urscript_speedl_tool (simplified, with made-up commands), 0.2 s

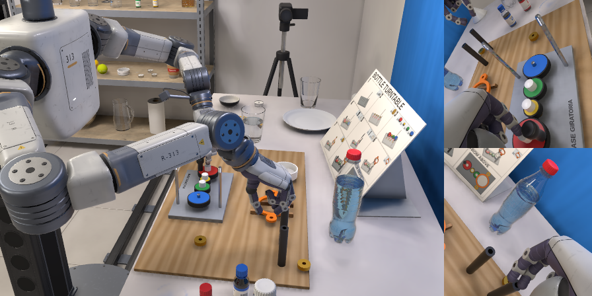R 95 537 759, 0 100 0, 98 0 19, 21, tips 15 28 124, 24 65 125, 6 65 125, -10 40 66, -21 39 60. L -48 609 1106, 0 100 -1, -37 1 93, 15, tips 15 -25 124, 15 -67 125, 7 -43 74, -10 -40 66, -21 -40 59. Camera 689, 0 46 89, 100 0 0

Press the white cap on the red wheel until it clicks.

right: speedl(in_tool([0.000, 0.000, 0.000, 0.00, 0.00, 0.00]), a=5)
right: rq_move(197)
right: set_thumb([0.000, 0.000, 0.000])
right: set_index([0.000, 0.000, 0.000])
right: set_middle([0.000, 0.000, 0.000])
right: set_ring([0.000, 0.000, 0.000])
right: set_little([0.000, 0.000, 0.000])
left: speedl(in_tool([-0.002, 0.006, 0.040, 0.00, 0.00, 0.00]), a=5)
left: rq_move(215)
left: set_thumb([0.000, 0.000, 0.000])
left: set_index([0.000, 0.000, 0.000])
left: set_middle([0.000, 0.000, 0.000])
left: set_ring([0.000, 0.000, 0.000])
left: set_little([0.000, 0.000, 0.000])
